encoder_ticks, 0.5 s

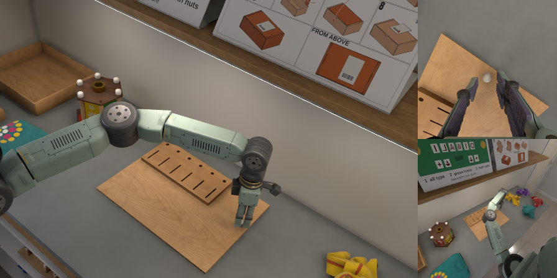R joints 13 102 98 59 76 90 -15, 709 -444 55, 0 1 -100, -84 -55 0, 36. Torso joints 610. Base. Camera -28 -775 1025, 63 41 -66, 61 -79 9
2199,3203,3160,2718,2913,3070,1881,36,610,0,0,2048

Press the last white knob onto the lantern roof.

2194,3193,3166,2729,2921,3054,1877,36,610,0,0,2048
